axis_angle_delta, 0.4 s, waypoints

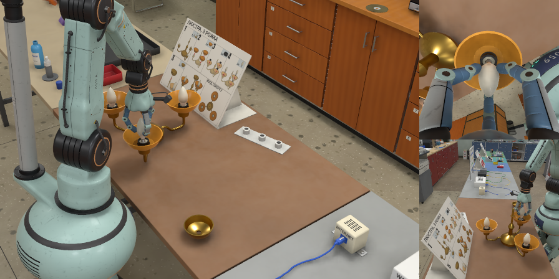R 270 116 150, 0 0 -100, -97 -22 0, 30, tips 0 -24 146, 20 11 146, -20 10 146. Base. Camera -629 -1047 1150, 59 56 -58, 69 -72 0

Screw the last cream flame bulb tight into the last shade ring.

position: 0.0 0.0 -0.9; rotation: -0.01 0.01 -1.00 3.5; gripper: 1.5; thumb: 0.0 0.9 -0.3; index: -1.4 -0.7 -0.6; middle: 1.2 -0.7 -0.6
